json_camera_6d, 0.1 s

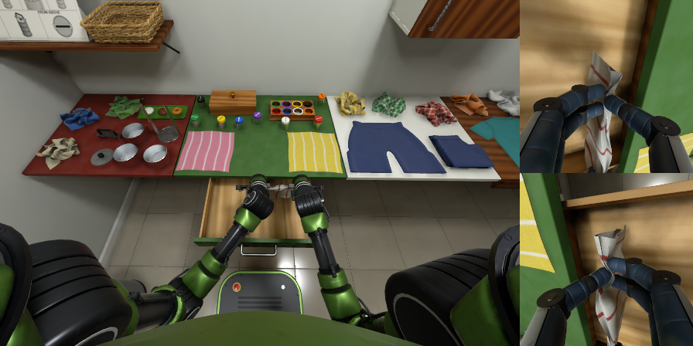R 153 70 843, 0 18 98, 0 98 -18, 0, tips 0 -3 141, 12 10 144, -12 11 145. L -4 68 842, 0 18 98, 0 -98 18, 0, tips 0 6 141, 12 -10 145, -12 -9 144. Base. Head 0 57. Camera 1565, 0 -54 -84
{"right": {"position": [0.153, 0.070, 0.843], "rotation": [1.000, 0.004, -0.003, -0.005, 0.984, -0.180], "gripper": 0.000, "thumb": [0.000, -0.003, 0.141], "index": [0.012, 0.010, 0.144], "middle": [-0.012, 0.011, 0.145]}, "left": {"position": [-0.004, 0.068, 0.842], "rotation": [-1.000, 0.000, 0.001, 0.000, -0.984, 0.176], "gripper": 0.000, "thumb": [0.000, 0.006, 0.141], "index": [0.012, -0.010, 0.145], "middle": [-0.012, -0.009, 0.144]}, "base": [0.000, 0.000, 0.000], "head": [0.001, 1.002]}

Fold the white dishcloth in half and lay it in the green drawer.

{"right": {"position": [0.152, 0.082, 0.844], "rotation": [1.000, 0.004, -0.003, -0.005, 0.986, -0.165], "gripper": 0.000, "thumb": [0.000, 0.012, 0.132], "index": [0.012, -0.002, 0.139], "middle": [-0.012, -0.003, 0.139]}, "left": {"position": [-0.004, 0.080, 0.843], "rotation": [-1.000, -0.005, 0.003, 0.005, -0.986, 0.164], "gripper": 0.000, "thumb": [0.000, -0.008, 0.133], "index": [0.012, 0.006, 0.138], "middle": [-0.012, 0.004, 0.139]}, "base": [0.000, 0.000, 0.000], "head": [0.002, 1.003]}
